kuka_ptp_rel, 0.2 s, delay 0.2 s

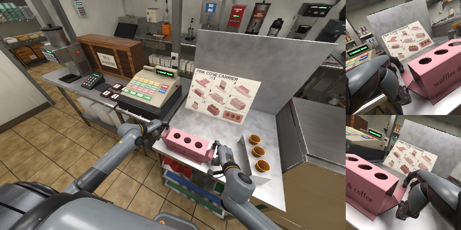R joints -3 48 -52 124 -31 -48 92, 462 -96 951, 36 27 -89, 93 -6 36, 23, tips 17 19 108, 26 74 109, 6 43 75, -13 40 67. L joints -11 33 -13 120 45 -40 2, 516 190 951, 23 -39 -89, -89 29 -36, 23, tips 17 -19 108, 26 -73 109, 6 -44 75, -13 -41 66. Torso joints 774. Base. Camera 128 23 1530, 67 20 -72, 28 -96 0

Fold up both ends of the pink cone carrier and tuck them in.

R: PTP_REL {A1 0.01, A2 -0.07, A3 -0.05, A4 0.03, A5 -0.02, A6 -0.09, A7 -0.05}
R: GRIP(23.6)
L: PTP_REL {A1 0.26, A2 0.15, A3 0.03, A4 -0.07, A5 0.35, A6 -0.39, A7 0.23}
L: GRIP(23.9)
L: SET_thumb({thumb_x -0.4, thumb_y 1.3, thumb_z -1.1})
